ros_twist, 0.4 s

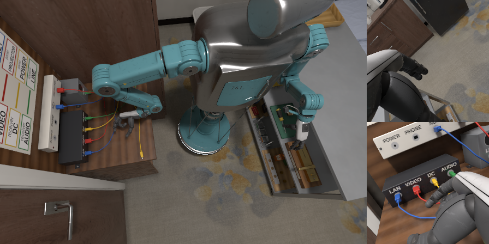R 137 -576 86, 70 -51 -49, -59 -81 0, 34, tips 15 13 124, 15 81 125, 6 44 74. L 336 239 127, -6 0 -100, -100 0 6, 96, tips 15 12 123, 21 -106 124, 4 -106 125. Base. Camera 466 -368 994, -33 12 -94, 21 98 5

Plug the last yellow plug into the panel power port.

right_twist: {linear: {x: 0.067, y: 0.129, z: -0.066}, angular: {x: 0.02, y: 0.02, z: 0.98}}
right_gripper: {position: 0.035}
right_thumb: {thumb_x: 0.000, thumb_y: 0.000, thumb_z: 0.000}
right_index: {index_x: 0.000, index_y: 0.000, index_z: 0.000}
right_middle: {middle_x: 0.000, middle_y: 0.000, middle_z: 0.000}
left_twist: {linear: {x: 0.000, y: 0.000, z: 0.000}, angular: {x: 0.00, y: 0.00, z: 0.00}}
left_gripper: {position: 0.096}
left_thumb: {thumb_x: 0.000, thumb_y: 0.000, thumb_z: 0.000}
left_index: {index_x: 0.000, index_y: 0.000, index_z: 0.000}
left_middle: {middle_x: 0.000, middle_y: 0.000, middle_z: 0.000}
cmd_vel: {linear: {x: 0.000, y: 0.000}, angular: {z: 0.000}}
